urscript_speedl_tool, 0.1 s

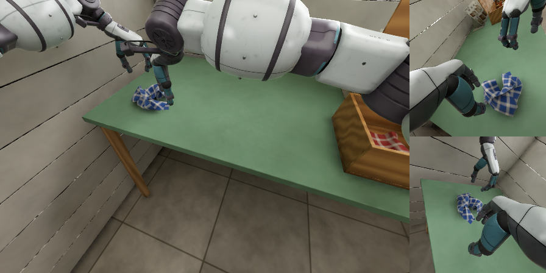R -130 304 503, 1 100 0, -36 0 93, 70, tips 22 13 153, 30 103 155, 6 103 155. L -286 306 705, 0 100 0, -97 0 -23, 50, tips 21 -23 153, 30 -93 155, 6 -93 155. Base. Camera 440, 0 72 69, 100 0 0

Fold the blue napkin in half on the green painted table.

speedl(in_tool([0.000, 0.000, 0.000, 0.00, 0.00, 0.00]), a=5) # right
rq_move(105) # right
set_thumb([0.000, 0.000, 0.000]) # right
set_index([0.000, 0.000, 0.000]) # right
set_middle([0.000, 0.000, 0.000]) # right
speedl(in_tool([0.069, 0.056, 0.161, 0.00, 0.00, 0.26]), a=5) # left
rq_move(147) # left
set_thumb([0.000, 0.000, 0.000]) # left
set_index([0.000, 0.000, 0.000]) # left
set_middle([0.000, 0.000, 0.000]) # left
set_base([0.000, 0.000, 0.00])
